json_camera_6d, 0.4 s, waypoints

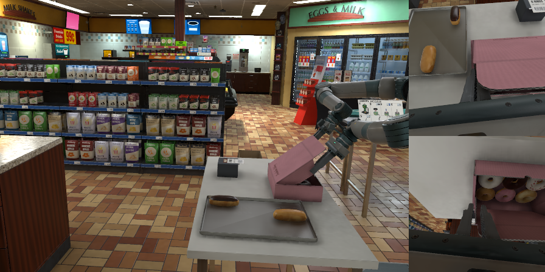R 537 56 1780, -66 72 20, -13 15 -98, 18. L 485 153 1509, -66 71 24, 3 -29 96, 2. Base. Camera 630, 2 -97 -23
{"right": {"position": [0.537, 0.056, 1.780], "rotation": [0.741, 0.671, 0.006, -0.132, 0.155, -0.979], "gripper": 0.018}, "left": {"position": [0.485, 0.153, 1.509], "rotation": [-0.754, -0.634, -0.171, 0.031, -0.295, 0.955], "gripper": 0.002}, "base": [0.000, 0.000, 0.000]}

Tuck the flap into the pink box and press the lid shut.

{"right": {"position": [0.542, 0.045, 1.820], "rotation": [0.768, 0.639, -0.040, -0.132, 0.096, -0.987], "gripper": 0.018}, "left": {"position": [0.485, 0.154, 1.509], "rotation": [-0.756, -0.632, -0.170, 0.031, -0.295, 0.955], "gripper": 0.004}, "base": [0.000, 0.000, 0.000]}
